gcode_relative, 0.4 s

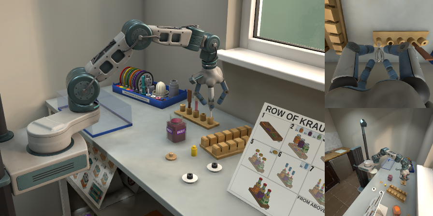R 725 -90 118, 17 4 -99, 67 73 14, 42, tips 0 -31 157, 30 0 158, 0 30 158, -31 0 158. Base. Camera -302 -1128 701, 55 74 -39, 80 -60 -1

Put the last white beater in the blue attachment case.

G91 G1 X0.0 Y0.0 Z0.0 A0.0 B0.0 C0.0 S32.2
M100 (thumb) 0.0 4.1 0.0
M100 (index) -4.9 0.0 0.1
M100 (middle) 0.0 -5.1 0.0
M100 (ring) 5.1 0.0 0.1
